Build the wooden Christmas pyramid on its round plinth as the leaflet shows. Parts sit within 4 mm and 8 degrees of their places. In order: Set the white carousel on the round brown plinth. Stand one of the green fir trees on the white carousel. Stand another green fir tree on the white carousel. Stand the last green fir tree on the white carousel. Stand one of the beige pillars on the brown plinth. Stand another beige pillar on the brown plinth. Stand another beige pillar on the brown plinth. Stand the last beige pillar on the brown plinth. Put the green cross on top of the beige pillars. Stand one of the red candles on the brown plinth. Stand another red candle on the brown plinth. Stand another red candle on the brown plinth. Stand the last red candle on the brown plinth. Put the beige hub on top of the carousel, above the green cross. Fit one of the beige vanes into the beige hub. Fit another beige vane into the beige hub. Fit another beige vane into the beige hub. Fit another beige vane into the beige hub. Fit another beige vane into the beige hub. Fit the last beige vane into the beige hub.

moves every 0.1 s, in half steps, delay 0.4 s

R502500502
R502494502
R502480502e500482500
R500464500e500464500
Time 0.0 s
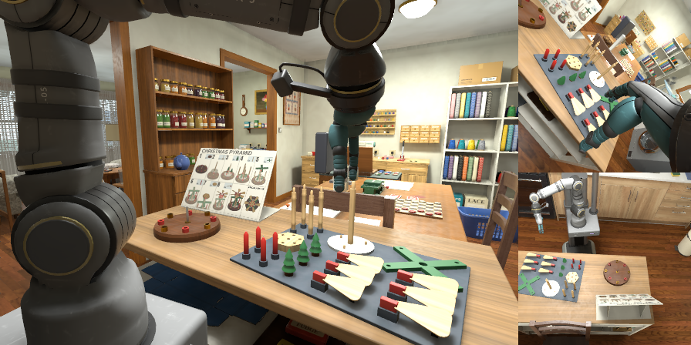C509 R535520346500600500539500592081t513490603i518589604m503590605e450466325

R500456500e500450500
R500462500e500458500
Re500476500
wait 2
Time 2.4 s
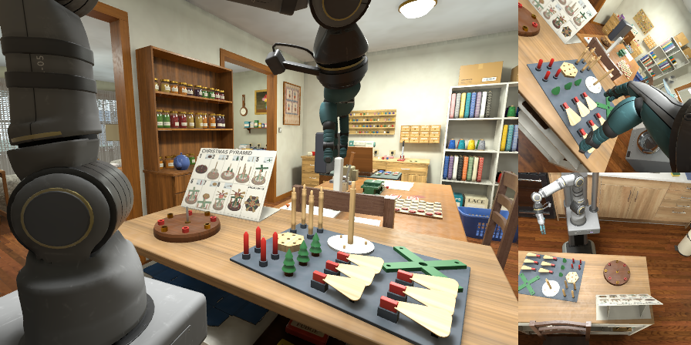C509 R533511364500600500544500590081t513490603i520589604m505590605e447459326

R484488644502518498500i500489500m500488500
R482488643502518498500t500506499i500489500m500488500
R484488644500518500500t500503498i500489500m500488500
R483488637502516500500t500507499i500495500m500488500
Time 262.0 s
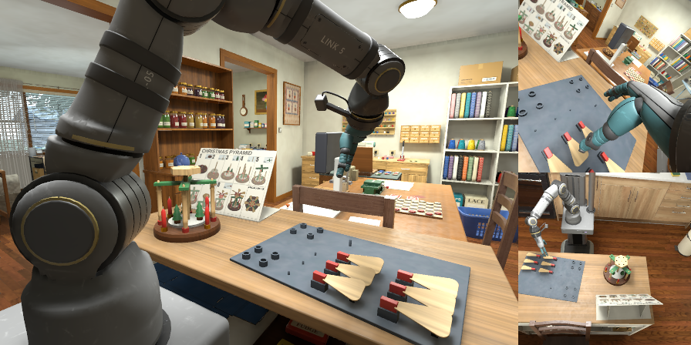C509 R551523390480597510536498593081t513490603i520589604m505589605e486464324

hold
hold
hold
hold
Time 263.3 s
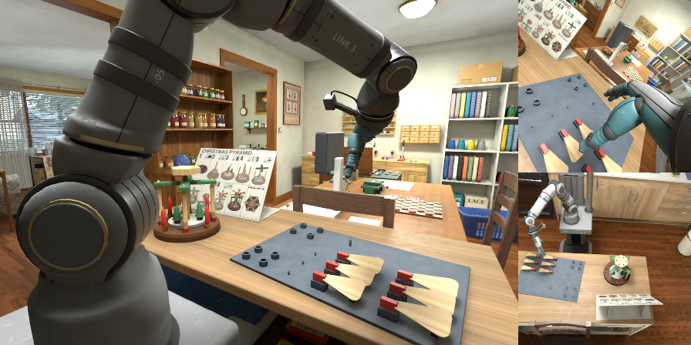C509 R552523390480598509536498593081t513490603i520589604m505589605e487464323

R572600488506522513500
R574606488507524514500
R574608486507526514500
R576606487507526514500
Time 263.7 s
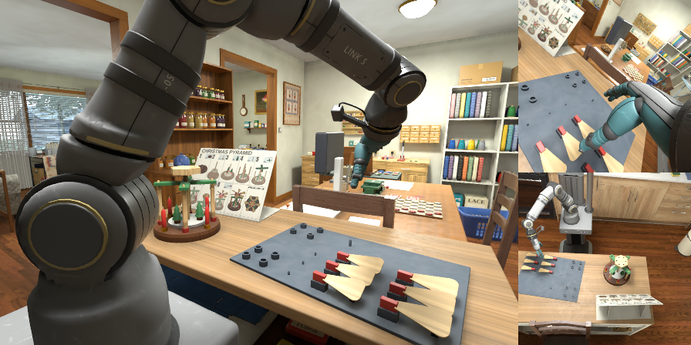C509 R558532389477597511540499592081t513490603i520589604m505589605e495468323

R574604486507524514500t500508501i500494501m500497500
R569598489508522512500t500513501i500489501m500491500
R561588490506518509500t500516501i500486501m500488500
R546566493t500513500i500488500m500488500
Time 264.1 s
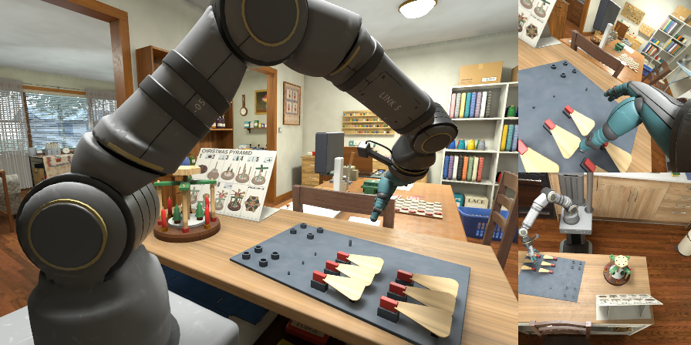C509 R570549387471594518552499585081t513490603i520589604m505589605e508479324

R532546494502506500500t500513500i500488500m500488500
R515528499t500514500i500489500m500488500
R506516499t500513500i500488500m500488500
R502510500t500505500i500489500m500488500
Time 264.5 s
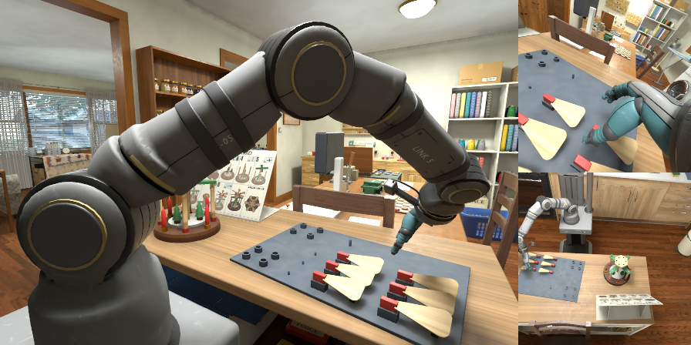C509 R582567385467591526563500578059t513505604i520575605m505578605e518491324

R500506500500500500500t500503500i500495500m500490500
Rt500502500i500496500m500495500
Rt500503500m500497500
Ri500497499
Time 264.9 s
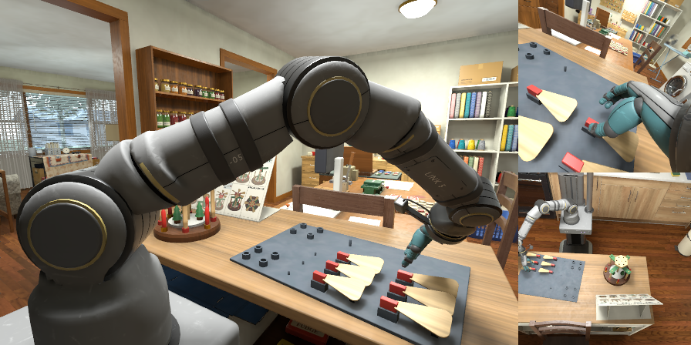C509 R584571384468591527564500577033t513518604i520563606m505565605e520495324

Rt500510498i500494499m500494499
Rt500502500i500498500m500499500
Rt500499500i500501500
hold
